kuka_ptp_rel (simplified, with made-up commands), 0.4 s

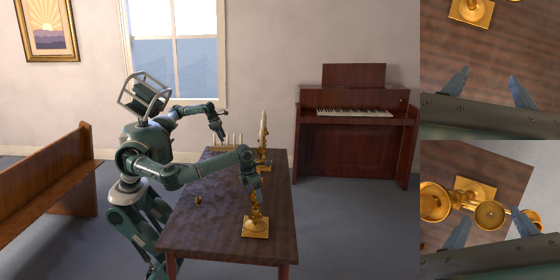R joints 94 42 -78 66 -92 90 -6, 611 -291 224, 21 12 -97, 52 -86 1, 73. L joints 73 95 -53 128 -90 84 34, 378 389 236, 41 -1 -91, 0 -100 1, 73. Torso joints 297. Base. Camera 661 -1538 930, -18 92 -34, 98 18 -3

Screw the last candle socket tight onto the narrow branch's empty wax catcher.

R: PTP_REL {A1 0.59, A2 8.01, A3 1.59, A4 12.32, A5 3.42, A6 4.55, A7 -5.30}
L: PTP_REL {A1 -0.02, A2 -0.02, A3 -0.03, A4 -0.06, A5 -0.01, A6 -0.03, A7 -0.05}
